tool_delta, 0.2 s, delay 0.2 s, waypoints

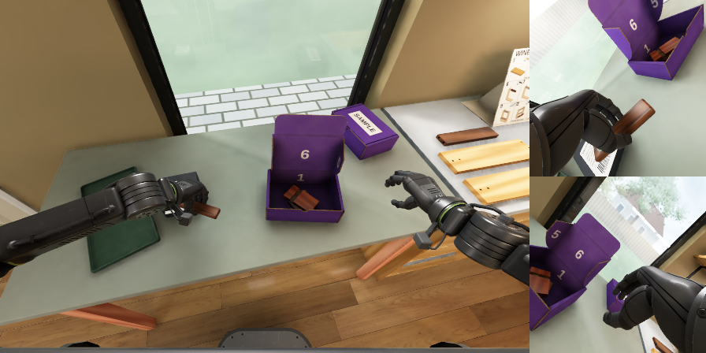R 309 456 305, -10 88 46, -18 -47 87, 31, tips 13 18 105, 17 61 105, 4 61 105, -10 61 102, -23 63 91. L -176 525 309, 0 100 -1, -39 -1 -92, 24, tips 14 -20 104, 18 -57 105, 3 -57 105, -11 -56 102, -24 -53 92. Base. Head 0 52. Camera 1519, 0 79 61, 100 0 0

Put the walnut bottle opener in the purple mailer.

R500500500500500500501t500500500i500500500m500500500r500500500l500500500 L623425498500501517485t501471489i499518494m500507497r500505498l500500500 B500500500
